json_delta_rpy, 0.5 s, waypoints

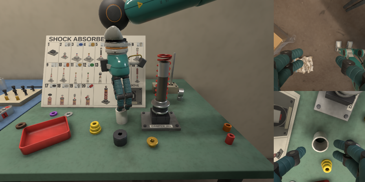R 455 -281 80, 1 -1 -100, -92 40 -1, 50, tips 0 -34 145, 12 34 146, -12 33 147. L 316 464 307, 0 0 -100, 0 -100 0, 60, tips 0 39 145, 12 -38 146, -12 -38 146. Base. Head -46 25. Camera 172 -66 275, 63 -65 -42, -72 -70 0

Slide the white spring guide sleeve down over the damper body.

{"right": {"position": {"x": -1.0, "y": -1.3, "z": -25.6}, "rotation": {"roll": 0.0, "pitch": 0.1, "yaw": 0.0}, "grip": 0.37, "thumb": {"thumb_x": 0.0, "thumb_y": 1.6, "thumb_z": -0.3}, "index": {"index_x": 0.0, "index_y": -3.3, "index_z": 0.0}, "middle": {"middle_x": 0.0, "middle_y": -0.7, "middle_z": -0.4}}, "left": {"position": {"x": 0.0, "y": 0.0, "z": 0.1}, "grip": 0.48, "thumb": {"thumb_x": 0.0, "thumb_y": 0.3, "thumb_z": 0.0}, "index": {"index_x": 0.0, "index_y": -0.3, "index_z": 0.0}, "middle": {"middle_x": 0.0, "middle_y": -0.3, "middle_z": 0.0}}, "base": {"forward": 0.1, "left": 0.0, "turn_left": 0.0}}
